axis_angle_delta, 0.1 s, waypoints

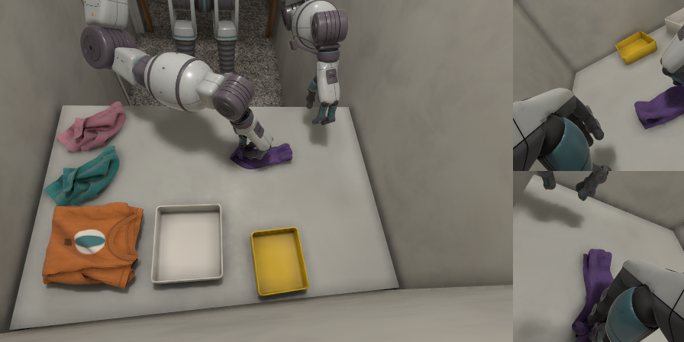R 589 93 38, -13 -23 -97, 48 84 -26, 0, tips 19 44 154, 30 62 155, 6 62 154. L 510 320 113, 0 0 -100, -98 -21 0, 42, tips 21 -27 153, 30 -89 155, 6 -89 155. Base. Camera 1018 -44 822, -40 18 -90, 15 98 13

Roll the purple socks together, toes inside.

right position: 0.0 0.0 0.2; rotation: 0.77 -0.46 0.44 1.6; gripper: 3.9; thumb: 0.3 -1.8 0.0; index: -0.1 2.7 0.0; middle: 0.0 2.7 0.1
left position: 0.1 -0.1 0.0; rotation: 0.16 0.04 -0.99 0.7; gripper: 4.2; thumb: 0.0 0.0 0.0; middle: 0.0 0.0 -0.1
base: 0.0 0.0 0.0
